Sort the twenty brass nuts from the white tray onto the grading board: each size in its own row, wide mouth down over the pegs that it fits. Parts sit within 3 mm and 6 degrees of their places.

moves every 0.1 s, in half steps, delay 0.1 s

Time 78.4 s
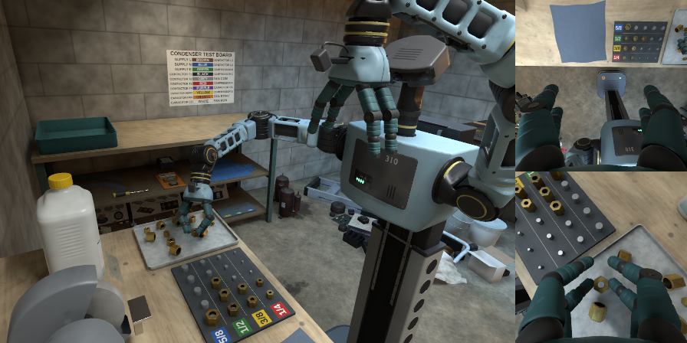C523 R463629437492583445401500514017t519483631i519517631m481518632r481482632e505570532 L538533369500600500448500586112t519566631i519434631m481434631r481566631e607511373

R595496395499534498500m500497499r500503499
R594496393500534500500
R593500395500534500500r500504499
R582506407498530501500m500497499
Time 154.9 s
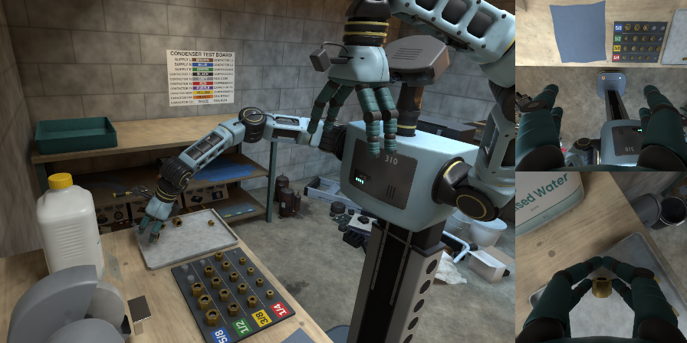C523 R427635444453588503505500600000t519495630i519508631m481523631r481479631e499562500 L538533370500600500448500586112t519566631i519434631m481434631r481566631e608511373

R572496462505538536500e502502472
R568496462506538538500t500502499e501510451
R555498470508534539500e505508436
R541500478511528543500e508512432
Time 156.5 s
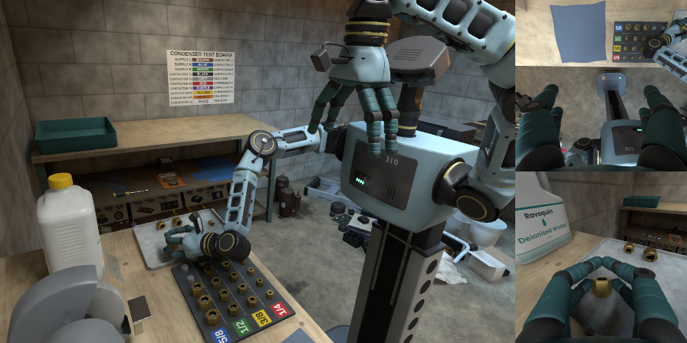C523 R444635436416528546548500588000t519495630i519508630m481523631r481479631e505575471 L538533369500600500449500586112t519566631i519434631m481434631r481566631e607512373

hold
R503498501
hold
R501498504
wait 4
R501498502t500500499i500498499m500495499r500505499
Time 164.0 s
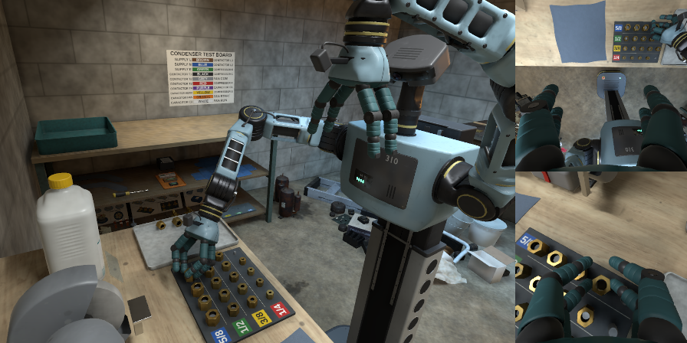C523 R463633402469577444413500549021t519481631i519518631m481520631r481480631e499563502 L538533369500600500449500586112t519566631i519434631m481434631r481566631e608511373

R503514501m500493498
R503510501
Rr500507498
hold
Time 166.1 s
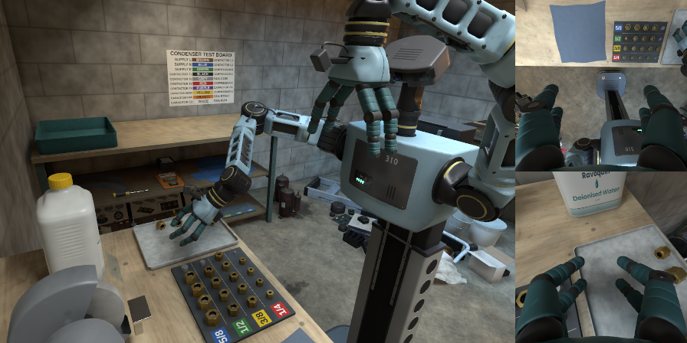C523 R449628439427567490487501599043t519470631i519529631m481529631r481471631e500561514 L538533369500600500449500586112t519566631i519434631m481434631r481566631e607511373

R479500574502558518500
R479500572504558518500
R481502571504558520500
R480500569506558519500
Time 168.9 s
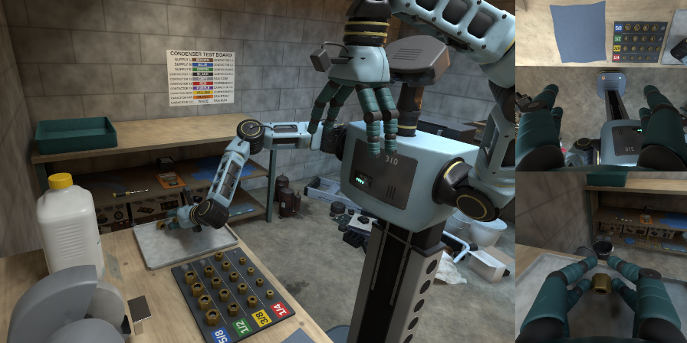C523 R439637472436544563570500571009t519489631i519514631m481523631r481476631e498574499 L538533369500600500449500586112t519566631i519434631m481434631r481566631e607511373

Rt500505500i500494500
Rt500505500i500494500
Ri500494500
Rt500501499i500498499m500498499r500503499
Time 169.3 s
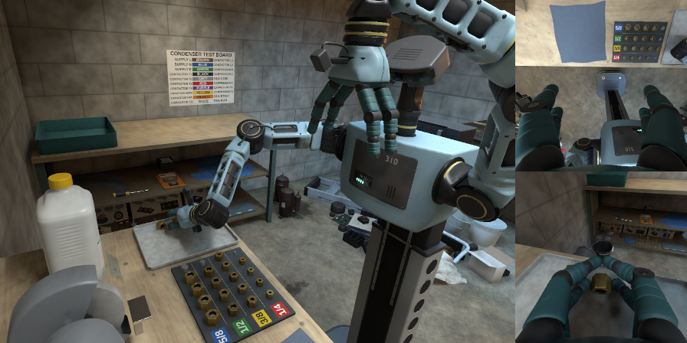C523 R439637472436544563570500571000t519494631i519509632m481523631r481476632e498574499 L538533369500600500449500586112t519566631i519434631m481434631r481566631e607511373

Rt500504498i500494497m500492498r500509498
Rr500508498
Rt500503499i500496498m500494499r500506499
R502496499r500506498
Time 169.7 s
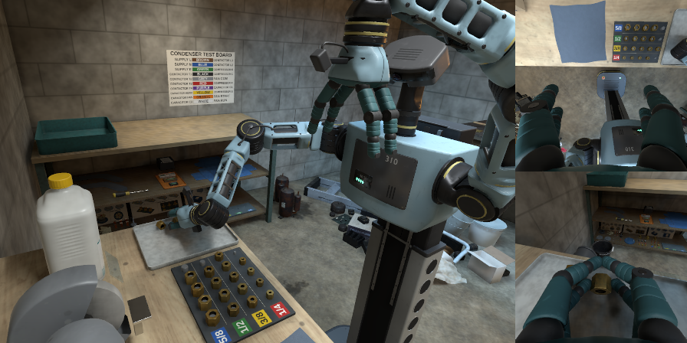C523 R439637472436544563570500571000t519495631i519508631m481522631r481478631e498574499 L538533369500600500449500586112t519566631i519434631m481434631r481566631e607511373

R504486492497496499500
R509478482496490495500
R516478465490480488500
R524484448486470483500
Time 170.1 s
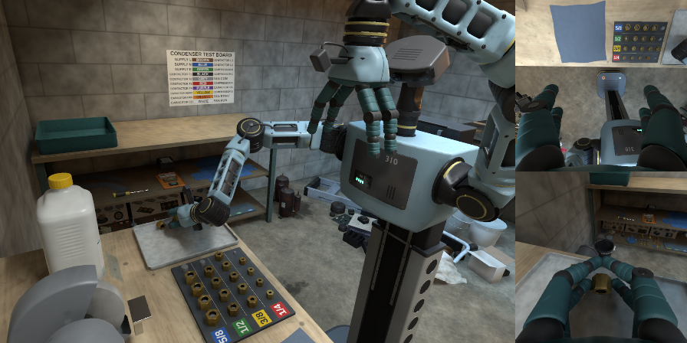C523 R440635469434547558566499575000t519495631i519508631m481522631r481478631e498571501 L538533369500600500448500586112t519566631i519434631m481434631r481566631e607511373

R529490432483460478500r500505499
R532494423483456474500
R533498418485454471500e502476512
R532498416484454469500t500502499
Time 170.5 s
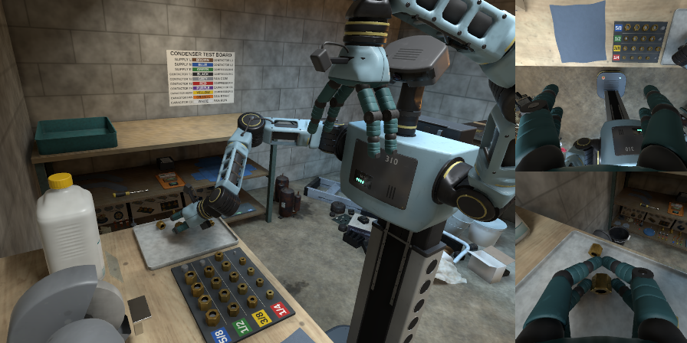C523 R445634456430562536546499589000t519495631i519508631m481522631r481478631e498568504 L538533369500600500448500586112t519566631i519434631m481434631r481566631e607511373

R532498414486452469500
R529500419487454466500
R515502441489462459500
R500504468489470453500
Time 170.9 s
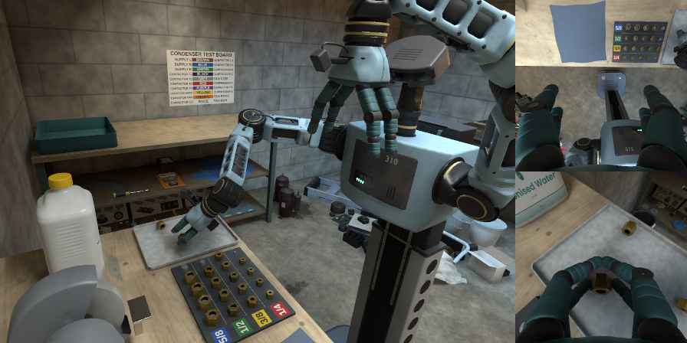C523 R450635442438577514520499598000t519495631i519508631m481522631r481478631e498565505 L538533369500600500449500586112t519566631i519434631m481434631r481566631e607511373

R488504489491478446500
R484504497491480444500
R483506499492482442500i500497498
R483506499495482443500
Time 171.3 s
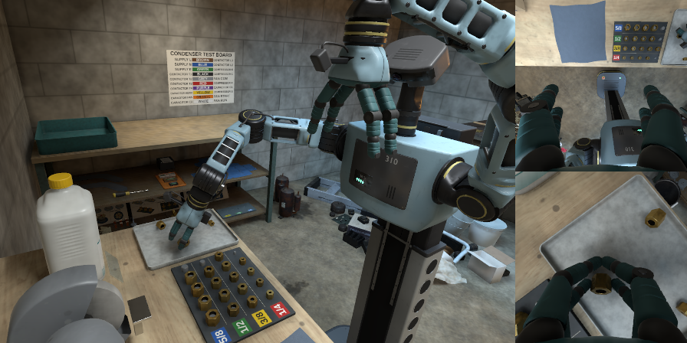C523 R448637440466594504508499600000t519495631i519508631m481522631r481478631e498567506 L538533370500600500449500586112t519566631i519434631m481434631r481566631e607511373

R487506498497484451500
R491506497497486459500t500501499
R495504497498490473500
R500502500499494484500
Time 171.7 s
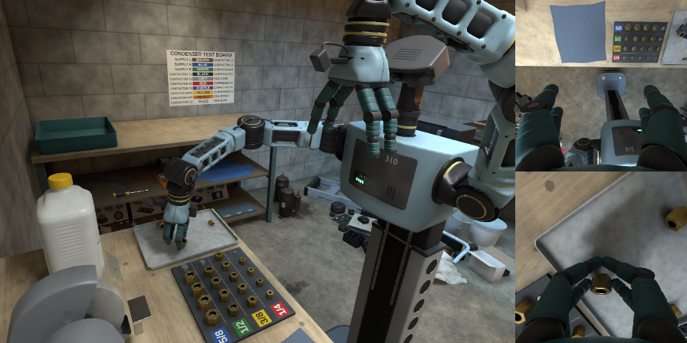C523 R446638440492600500499500600000t519495630i519508630m481522631r481478631e498570498 L538533369500600500449500586112t519566631i519434631m481434631r481566631e607511373

Rt500502499
R503498501
R503498501500500500500
hold
hold
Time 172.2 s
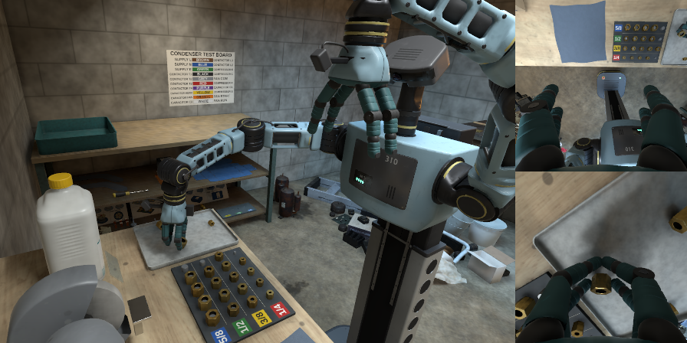C523 R446638440495600500498500600000t519495630i519508630m481522631r481478631e498571497 L538533369500600500448500586112t519566631i519434631m481434631r481566631e607511373

hold
R503496501t500500499i500498499m500495498
R503494501t500492501i500506500m500499499r500501499
Rt500481501i500516501m500504500r500496500
R502492499t500479501i500520501m500506500r500494500
R504476499500494506500m500506500r500494500
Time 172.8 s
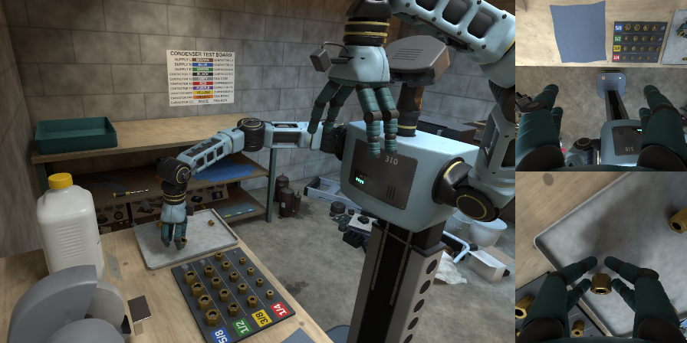C523 R446638440495600500498500600023t519479631i519519631m481525631r481476631e498571497 L538533369500600500449500586112t519566631i519434631m481434631r481566631e607511373

R504460499499488515500m500504500r500496500
R504460499496476528500
R504472499494468542500
R506486498492460549500
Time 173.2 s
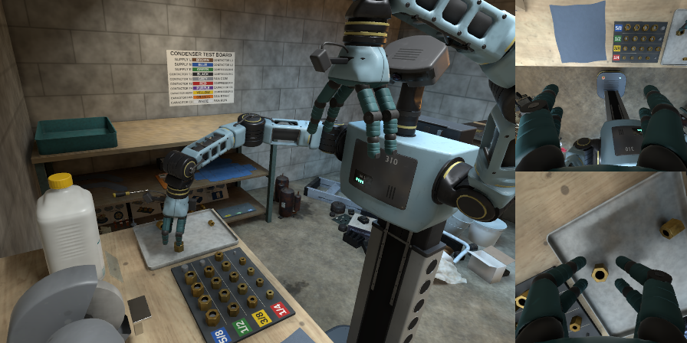C523 R445632439481598497486500599040t519472631i519528631m481528631r481472631e498567504 L538533369500600500449500586112t519566631i519434631m481434631r481566631e607511373

R508492498489458550500
R508494498484458549500
R508496499483460545500
R506498500483466539500
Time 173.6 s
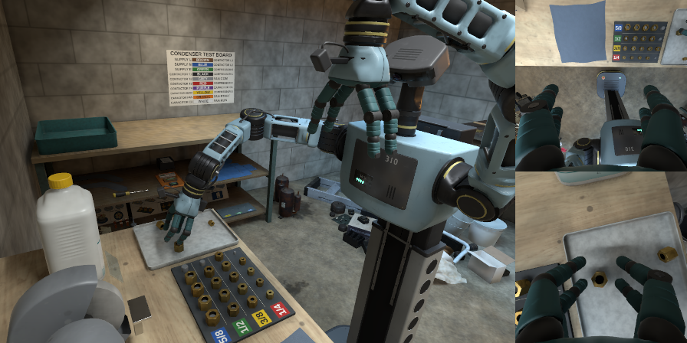C523 R445631438455587482462500592040t519472631i519528631m481528631r481472631e500566518 L538533369500600500448500586112t519566631i519434631m481434631r481566631e607511373

R507502502484470530500
R506506500488478521500
R506510500492486513500
hold
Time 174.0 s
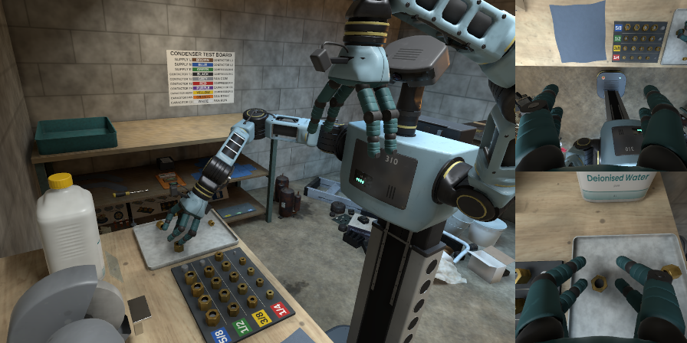C523 R446631438446578468449500586040t519472631i519528631m481528631r481472631e502569525 L538533370500600500448500586112t519566631i519434631m481434631r481566631e607511373

R503504501497498503500
R503500501
hold
hold
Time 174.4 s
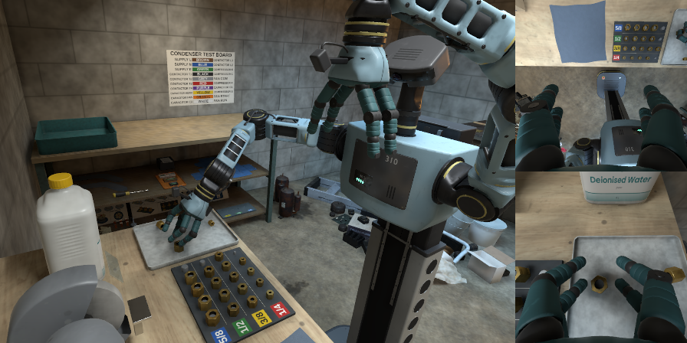C523 R446632438445577466448500585040t519472631i519528631m481528631r481472631e503569526 L538533369500600500449500586112t519566631i519434631m481434631r481566631e607511373

R503516497500480500500t500505500i500495500m500495500r500505500e500500500
R503532495500462500500e501504502
R503532497500464500500t500505500i500495500m500495500r500505500
Rt500505500i500495500m500495500r500505500
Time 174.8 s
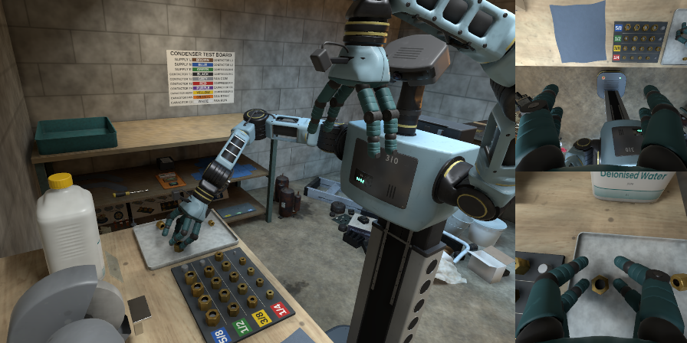C523 R446636438451577460437500578032t519476631i519525631m481525631r481475631e503569526 L538533369500600500449500586112t519566631i519434631m481434631r481566631e608511373

Rt500505500i500495500m500495500r500505500
Rt500504499i500494499m500494499r500506499
Rt500510496i500484494m500484494r500516494
R502494499t500515493i500476489m500475489r500525489
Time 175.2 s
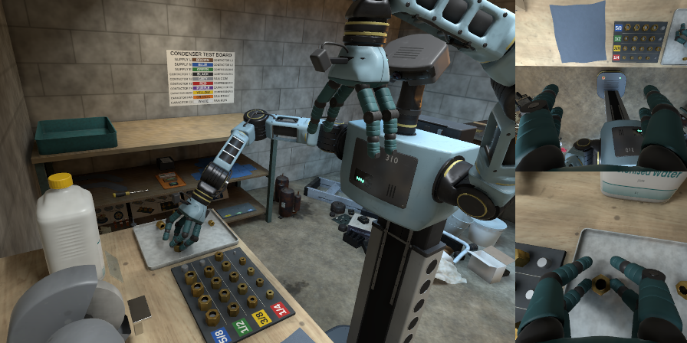C523 R446637437453577457433501575022t519481631i519519631m481520631r481479631e503570527 L538533369500600500449500586112t519566631i519434631m481434631r481566631e608511373

R502472499t500511495i500482492m500479491r500521491
R505446494501498502500t500493503i500509504m500500501r500500501
R518440463501484502500
R534452428500470500500
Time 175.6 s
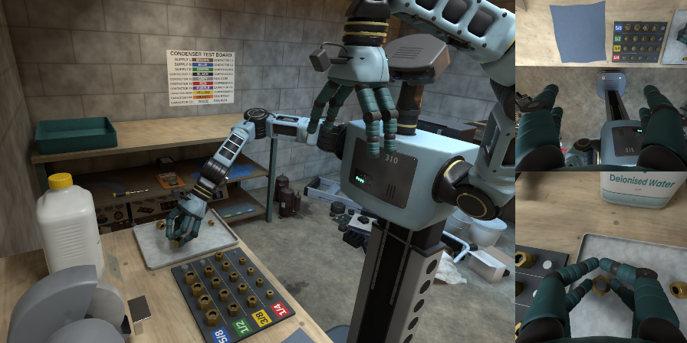C523 R447632437453577457433500574004t519488628i519508627m481520631r481480631e503569528 L538533370500600500449500586112t519566631i519434631m481434631r481566631e608511373

R545474398500460500500r500502500
R548492388500456500500m500498500
R543512403500462500500r500503500e483502432
R533522426498470501500m500497499
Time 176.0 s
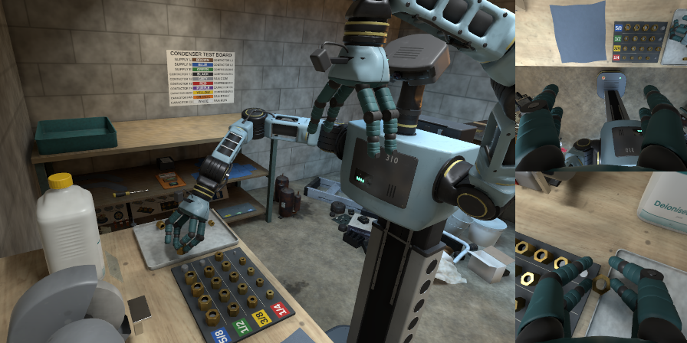C523 R454628418465577447416500554021t519481631i519518631m481521632r481480632e500567517 L538534369500600500448500586112t519566631i519434631m481434631r481566631e608511373

R521520460r500503499
R512510484498492501500m500496499r500504499
hold
hold
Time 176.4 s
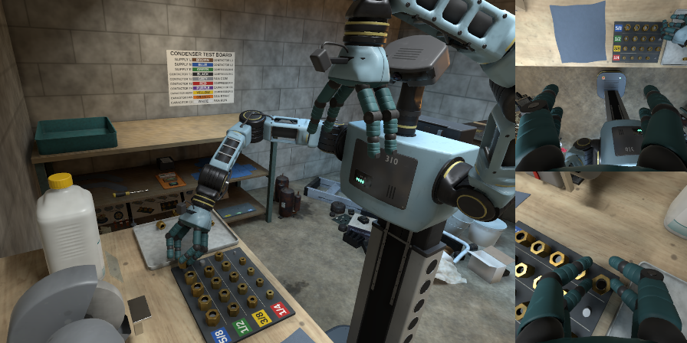C523 R457631413469577444412500548021t519481631i519518631m481520632r481480632e499568513 L538533369500600500449500586112t519566631i519434631m481434631r481566631e608511373

Rm500496499r500504499
hold
R503500501m500495498r500505498
R503502501500502500500
R503506501
R504510501
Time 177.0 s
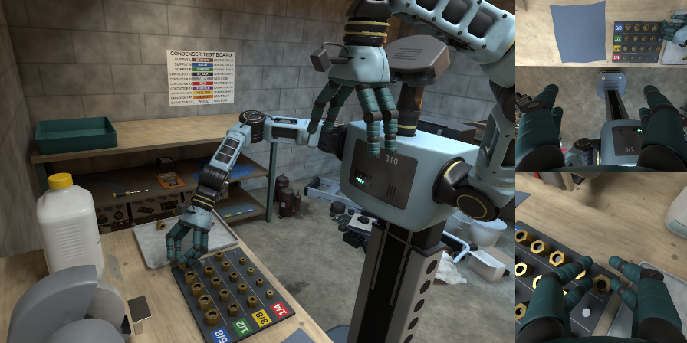C523 R457631413469577444412500548021t519481631i519518631m481520631r481480631e499568513 L538533369500600500448500586112t519566631i519434631m481434631r481566631e607511373

R504512501
R503514501m500494499r500505499
R503512501
R503512501r500506498
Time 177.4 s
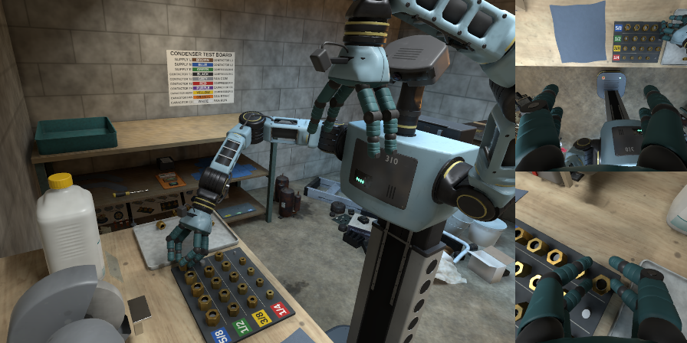C523 R457634413469577444413500549021t519481631i519518631m481520631r481480631e499569513 L538533369500600500448500586112t519566631i519434631m481434631r481566631e607511373

R503510501r500506498
Rm500494498
Rr500506498
Rm500493498
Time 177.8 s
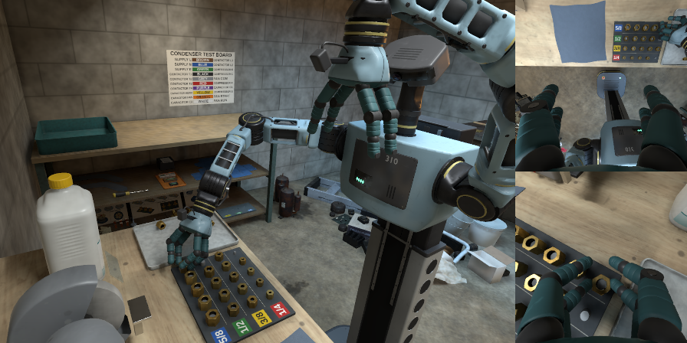C523 R457635413469577444413500549021t519481631i519518631m481520631r481480631e499570513 L538533369500600500449500586112t519566631i519434631m481434631r481566631e607511373

Rr500507498
hold
Rt500491500i500510500m500503498r500497499
R502498499m500505498r500495499
R503486501m500506499r500494499
R501464504500504500500m500506500r500494500
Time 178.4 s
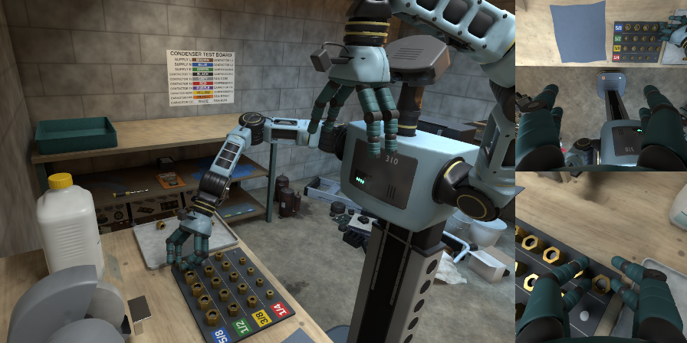C523 R457636413469577444413500549033t519475631i519524631m481521630r481478630e499570513 L538533369500600500448500586112t519566631i519434631m481434631r481566631e607511373

R494452514500514500500m500505501
R484460530500530500500m500503501r500497501
R474474544500546500500
R470488551500556500500
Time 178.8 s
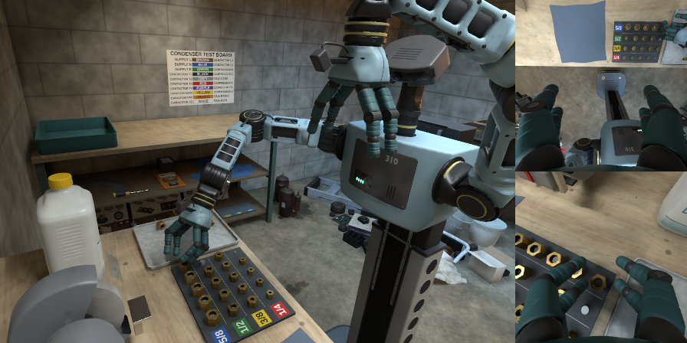C523 R455629416463577447418501558040t519472631i519528631m481527631r481473631e500567516 L538533369500600500449500586112t519566631i519434631m481434631r481566631e607511373

R468494556500558500500
R468498556501560502500e501496504
R468498558501560504500e500496500
R470498558498560507500e499500498
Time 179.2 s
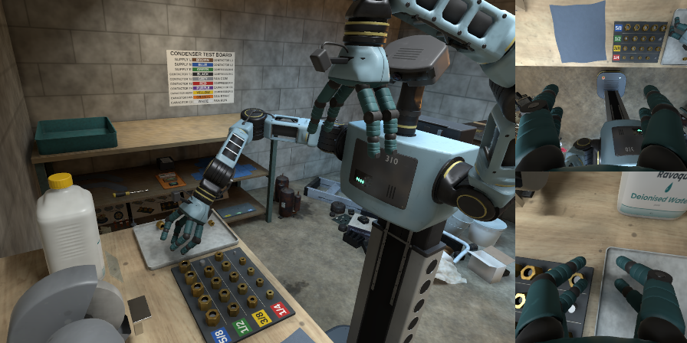C523 R449628426448577463443501582040t519472631i519528631m481528631r481472631e500566517 L538533369500600500449500586112t519566631i519434631m481434631r481566631e607511373

R472500557497558511500e499504498
R474500557497558516500e498508494
R474500557497558518500e496504482
R473498555498558520500e495506477
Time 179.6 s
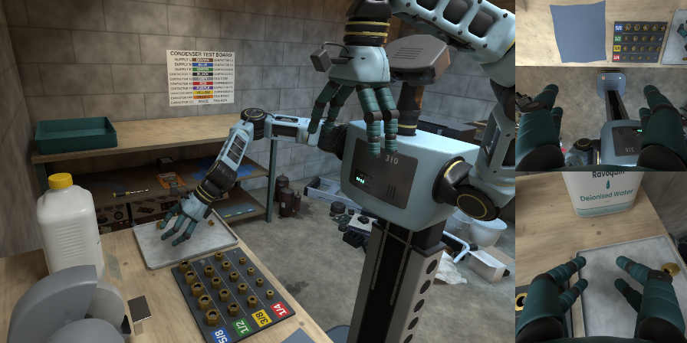C523 R444628435435573480470500595040t519472631i519528631m481528631r481472631e500567518 L538533369500600500448500586112t519566631i519434631m481434631r481566631e608511373

R473498555500558519500
R475498554502558518500
R475500554502558518500
R475500552504558520500
